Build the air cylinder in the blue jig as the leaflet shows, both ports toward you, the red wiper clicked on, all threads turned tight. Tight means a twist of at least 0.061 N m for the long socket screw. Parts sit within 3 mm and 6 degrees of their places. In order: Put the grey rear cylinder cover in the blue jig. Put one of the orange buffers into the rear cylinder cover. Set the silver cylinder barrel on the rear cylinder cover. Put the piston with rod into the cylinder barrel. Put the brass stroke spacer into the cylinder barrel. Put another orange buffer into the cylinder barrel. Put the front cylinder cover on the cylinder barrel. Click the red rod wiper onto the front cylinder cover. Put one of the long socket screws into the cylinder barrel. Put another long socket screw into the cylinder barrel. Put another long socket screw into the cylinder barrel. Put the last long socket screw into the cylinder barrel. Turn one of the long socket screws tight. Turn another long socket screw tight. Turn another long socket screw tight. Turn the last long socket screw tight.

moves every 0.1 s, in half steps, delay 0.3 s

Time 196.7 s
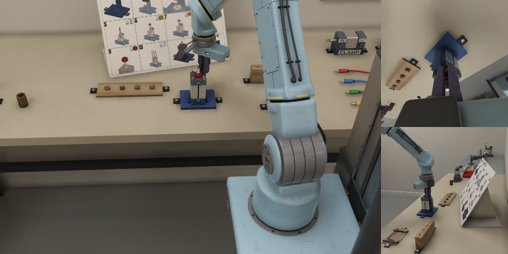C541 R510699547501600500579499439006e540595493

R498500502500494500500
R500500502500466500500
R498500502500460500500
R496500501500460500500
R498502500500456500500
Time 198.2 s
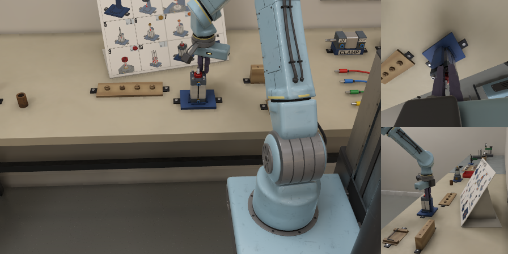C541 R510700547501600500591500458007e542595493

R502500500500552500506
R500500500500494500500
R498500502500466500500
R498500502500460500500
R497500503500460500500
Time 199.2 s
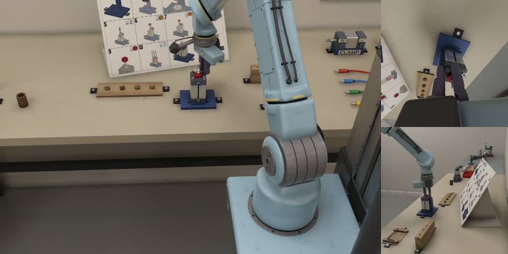C541 R510699547501600500562500422012e539595492

R502500498500482500500
R504500501500568500500e486496493
R504500501500610500500
R504500501500620500500
R504500499500618500500
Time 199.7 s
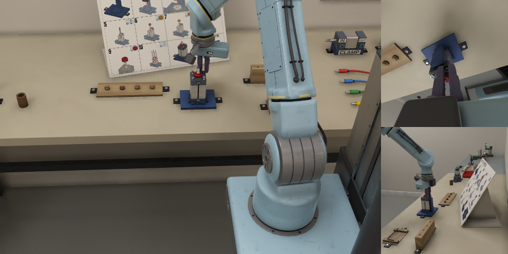C541 R510700547500600500595500468007e542595494

R504500499500608500500e475496487
R502500500500566502500
R502500500500524502500
hold
hold
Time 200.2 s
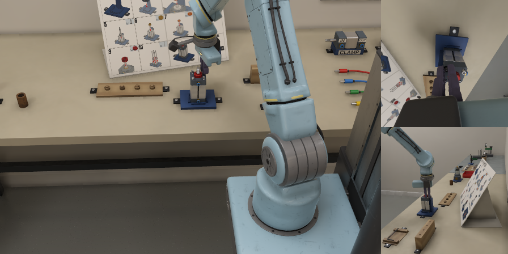C541 R511700547501600500527499404006e535594490

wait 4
R500502502
hold
hold
R497502503500450500510
R493502504500402500506
R492502502500384500500
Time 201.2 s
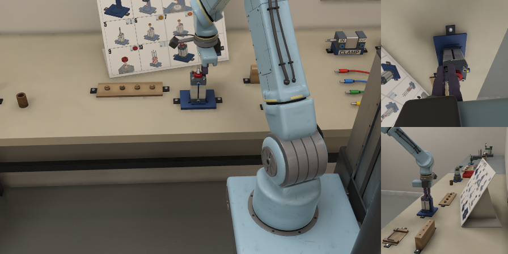C541 R511700546500600500517499401006e535594490

R492500500500382500500e532506515
R496498499502384500500e536506514
R498500498502396500488
R500500498500460500500
R502500500500532500500
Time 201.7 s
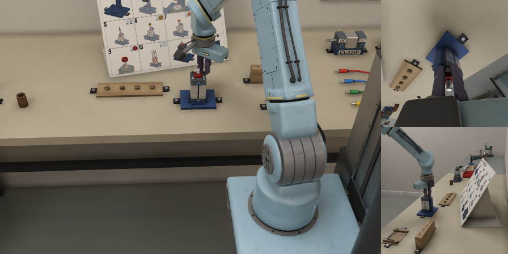C541 R510700547500600500588500453012e541595493

R502500500500566500500
R502500500500572500500
R502500500500570500500e484498493
R502500500500570500500
R502502500498570500500
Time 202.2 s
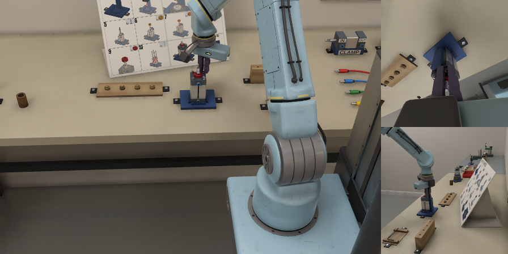C541 R510700547501600500588500453006e542595493

R502500500498570500500
R502502498500570502500
R502502498500564502500
R500500500500490500500
hold
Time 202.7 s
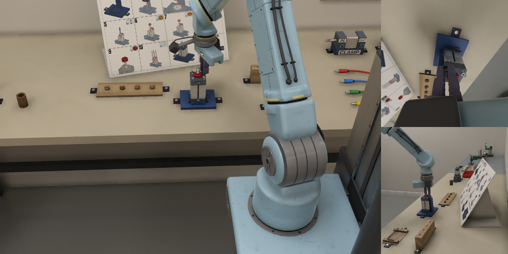C541 R511700547501600500534499406006e536594490

hold
hold
hold
R494500501500460500510
R488502503500418500506
R490502502500402500500e528506516
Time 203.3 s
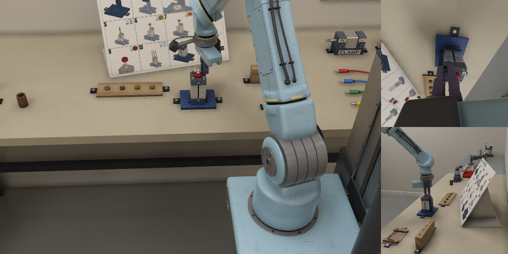C541 R511700547501600500538499407006e536594490

R494500499500400500500e532506515
R497500497500402500500
R497500497500414500488
R500500500500474500500
R502500502500536500500
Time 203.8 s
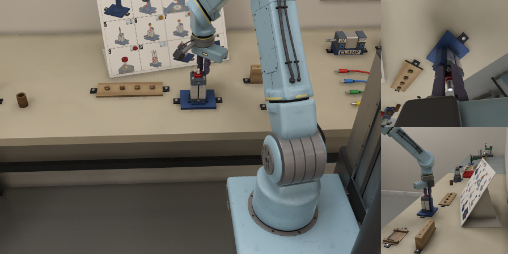C541 R509700547500600500587500450012e541595493

R502500502500566500500
R502500502500572500500e486496493
R502500502500572500500
R502500500500570500500
R502500500500572500500
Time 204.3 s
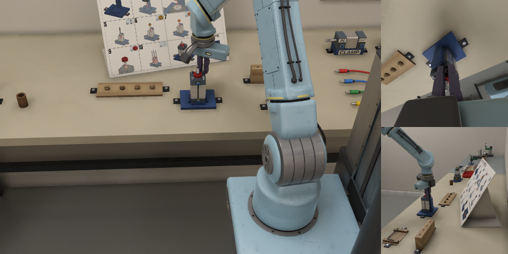C541 R510700547500600499591499459007e541595493

R502500500500570500500
R504500499500568500500
R502500498500564500500e488498492
R502498500500540502500
hold
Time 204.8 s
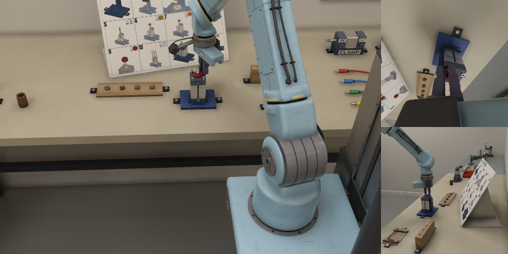C541 R510700547501600499546499411007e536595491

R500500500500502500500
hold
hold
R500498500500500500510
R500498500500500500509
